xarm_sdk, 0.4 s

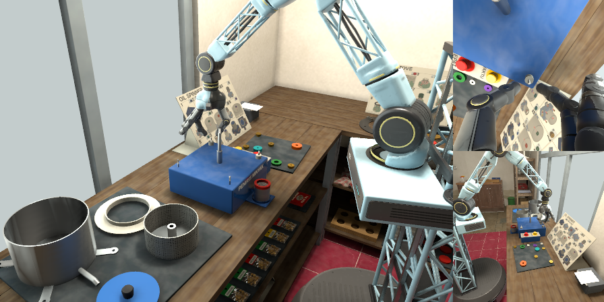R 683 -240 168, 0 0 -100, 100 9 0, 30, tips 0 -28 176, 30 113 166, 0 26 178, -30 117 164. Base. Camera 376 1023 755, 17 -87 -46, -98 -20 1
arm.set_servo_cartesian([683.2, -239.8, 167.8, -179.9, 0.2, 94.9])
arm.set_gripper_position(170)
arm.move_thumb(0.0, -28.0, 175.9)
arm.move_index(30.3, 113.3, 166.5)
arm.move_middle(0.0, 25.7, 178.3)
arm.move_ring(-30.3, 117.2, 163.6)
base.move(0.0, 0.0, 0.0)

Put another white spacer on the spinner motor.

arm.set_servo_cartesian([617.1, -267.6, 177.2, -180.4, 0.7, 78.7])
arm.set_gripper_position(171)
arm.move_thumb(0.0, -28.0, 175.8)
arm.move_index(30.3, 120.3, 161.1)
arm.move_middle(0.0, 26.6, 178.2)
arm.move_ring(-30.3, 124.6, 157.6)
